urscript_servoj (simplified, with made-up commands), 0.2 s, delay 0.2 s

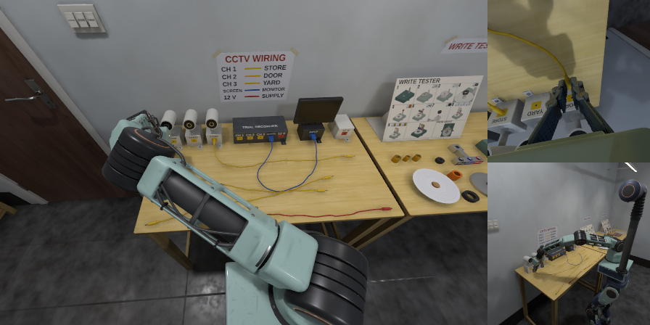R joints -60 72 -39 62 32 37 26, 630 428 63, 42 2 -91, -4 100 1, 11. Torso joints 409. Base. Camera -4 130 739, 62 -4 -79, -7 -100 0
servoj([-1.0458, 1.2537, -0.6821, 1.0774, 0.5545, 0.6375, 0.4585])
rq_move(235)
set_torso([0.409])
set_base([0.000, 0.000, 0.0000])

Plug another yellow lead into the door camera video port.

servoj([-1.0212, 1.3131, -0.7089, 0.9788, 0.5504, 0.6822, 0.5317])
rq_move(255)
set_base([0.000, 0.000, 0.0001])
